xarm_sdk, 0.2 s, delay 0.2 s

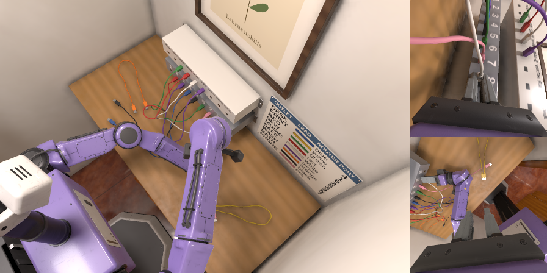R 448 -78 403, -13 11 -99, -64 -77 0, 27. L 674 89 111, 75 67 1, 0 0 100, 12. Base. Camera 290 -302 1220, 26 31 -91, 78 -63 1
right.set_servo_cartesian([447.9, -77.8, 403.4, -179.8, 9.8, -39.5])
right.set_gripper_position(243)
left.set_servo_cartesian([673.7, 88.6, 110.7, 89.6, 0.0, 131.8])
left.set_gripper_position(108)
base.move(0.0, 0.0, 0.0)

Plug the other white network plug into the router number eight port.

right.set_servo_cartesian([448.7, -77.0, 403.2, -179.9, 9.8, -39.5])
left.set_servo_cartesian([681.7, 86.9, 109.2, 89.9, -0.1, 138.9])
left.set_gripper_position(0)
base.move(-0.4, 0.0, 0.0)
